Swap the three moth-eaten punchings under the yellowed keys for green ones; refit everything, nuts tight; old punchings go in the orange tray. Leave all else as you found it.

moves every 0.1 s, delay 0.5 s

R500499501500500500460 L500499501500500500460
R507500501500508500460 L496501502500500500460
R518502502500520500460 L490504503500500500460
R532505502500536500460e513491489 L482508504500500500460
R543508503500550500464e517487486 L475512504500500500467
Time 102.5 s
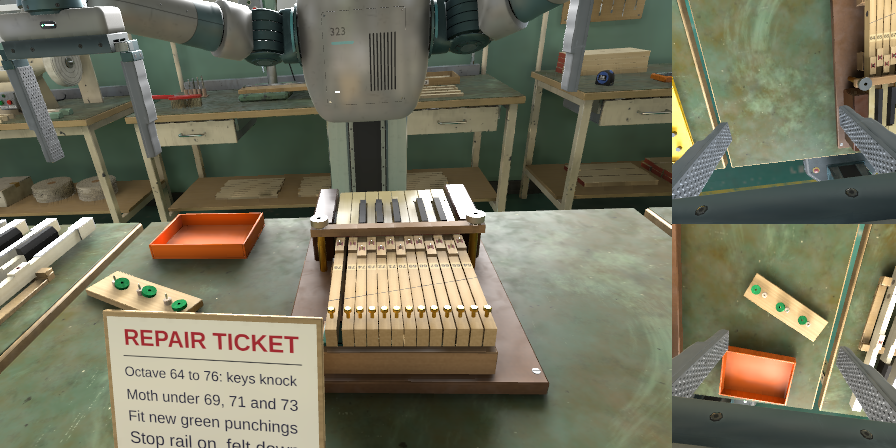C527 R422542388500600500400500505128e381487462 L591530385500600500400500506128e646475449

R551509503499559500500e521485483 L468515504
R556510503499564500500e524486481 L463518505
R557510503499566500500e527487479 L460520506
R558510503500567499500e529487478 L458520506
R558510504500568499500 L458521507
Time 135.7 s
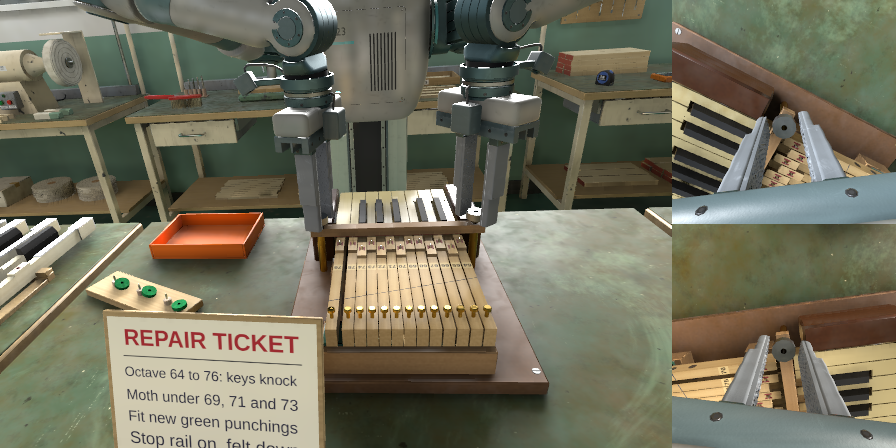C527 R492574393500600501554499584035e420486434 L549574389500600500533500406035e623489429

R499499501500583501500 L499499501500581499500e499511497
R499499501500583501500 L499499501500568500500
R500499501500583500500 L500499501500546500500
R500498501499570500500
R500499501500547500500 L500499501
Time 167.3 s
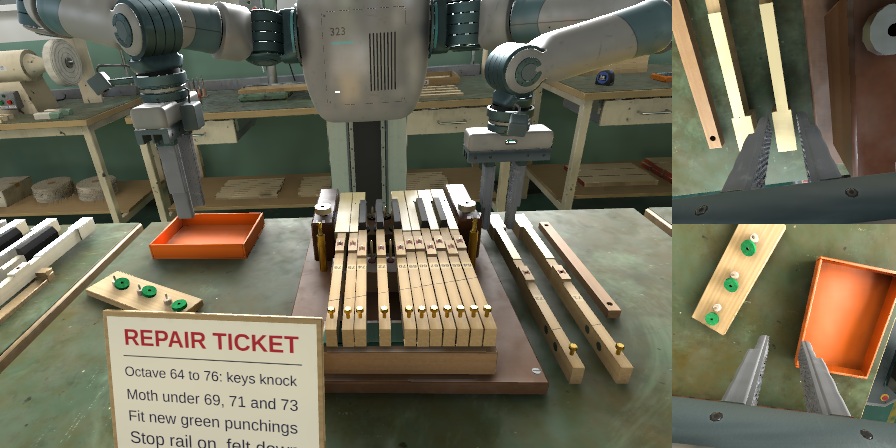C527 R440571406500600500507500600035e378492463 L569593420500600500400500507031e650508443

L422484508e428483458
L415494509e419487458
L416500510
L429507510
L446515508
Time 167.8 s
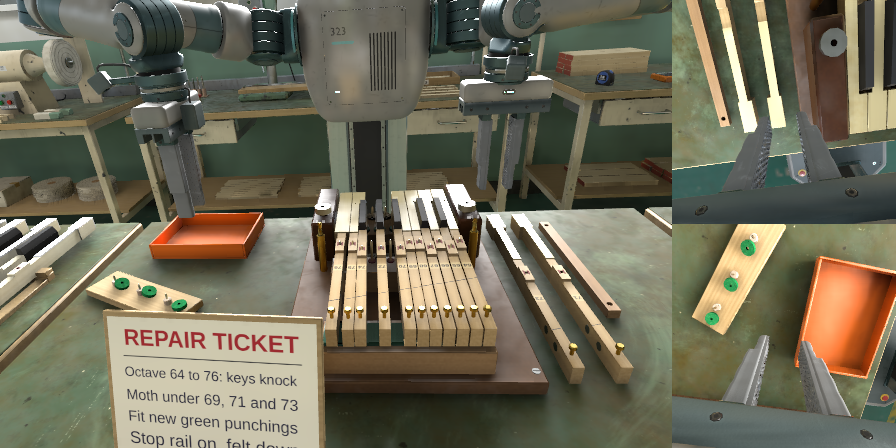C527 R440571406500600500507500600035e378492463 L562572421500600500400500507031e642496439

L467521505
L484524503
L494523501
L499521501
L501515501
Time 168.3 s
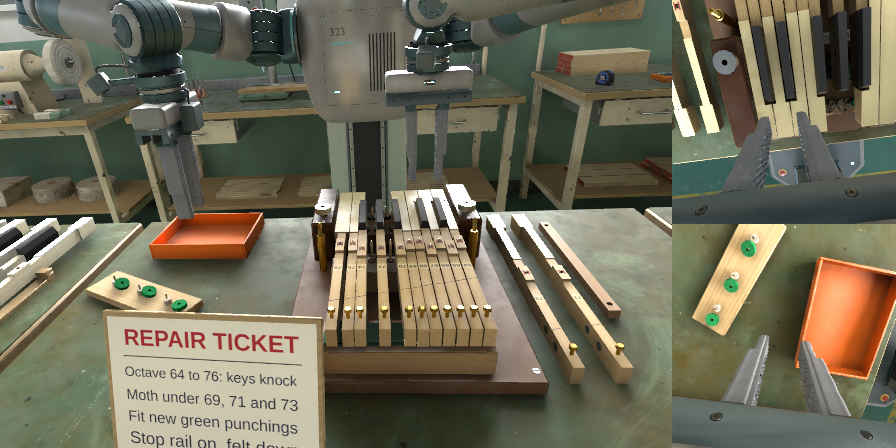C527 R440572406500600500507500600035e378492463 L532571423501600500400501507031e614493424

hold
hold
hold
hold
L501499501500500500469
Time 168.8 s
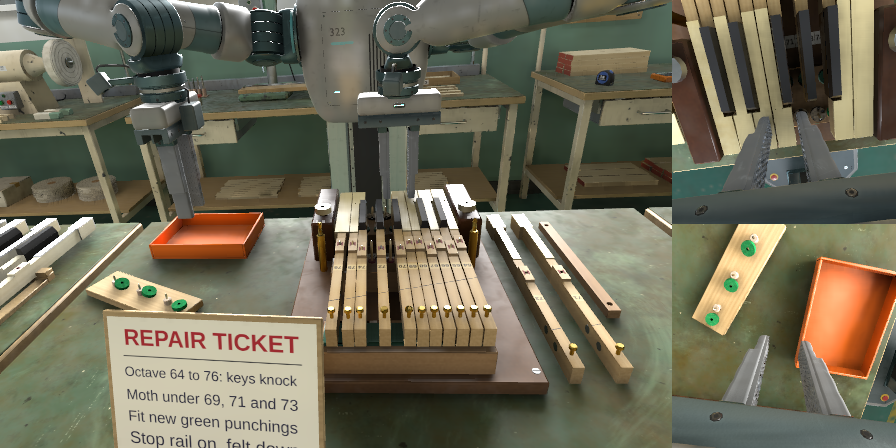C527 R440571406500600500507500600035e378492463 L526580423500600500400500507031e609499421

hold
hold
hold
hold
hold
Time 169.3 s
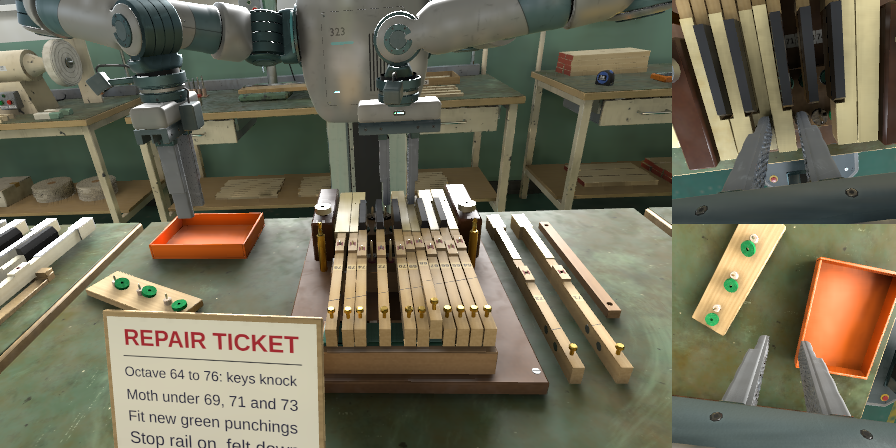C527 R440571406500600500507500600035e378492463 L526581423500600500400500507021e609499421

L501493501
L501485501e501489502
L501478501
L500473501
L500470501
L501468501
L501470501
L501475501
L501483501
